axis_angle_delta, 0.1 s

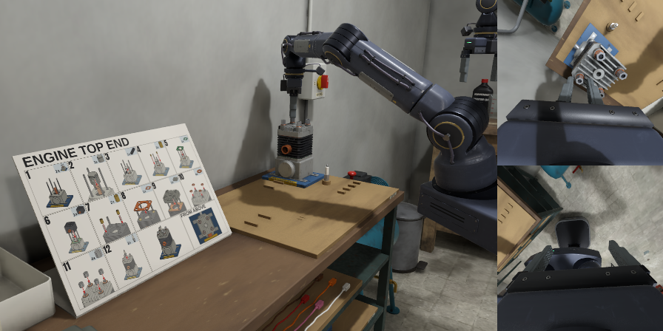R 341 -124 1209, 0 0 -100, 0 -100 0, 110. L 591 399 1082, 0 1 -100, -93 36 0, 26. Base. Camera -724 959 1298, 92 -28 -27, -29 -96 0

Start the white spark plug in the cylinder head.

right position: 0.0 0.0 0.0; rotation: 0.56 -0.83 0.01 0.1
left position: -1.2 -0.7 2.9; rotation: -0.01 0.02 1.00 6.3; gripper: 2.9
base: 0.0 0.0 0.0
